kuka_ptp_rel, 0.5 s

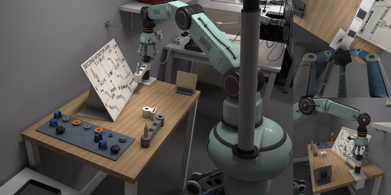R joints 32 48 49 6 75 -39, 544 -348 936, 0 0 -100, 100 9 0, 42, tips 0 -29 146, 26 14 146, -24 15 146. Torso joints 225. Base. Camera -130 1076 1529, 37 -80 -48, -90 -44 5

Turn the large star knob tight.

PTP_REL {A1 -0.02, A2 -0.13, A3 0.29, A4 -0.05, A5 -0.19, A6 56.94}
GRIP(26.6)
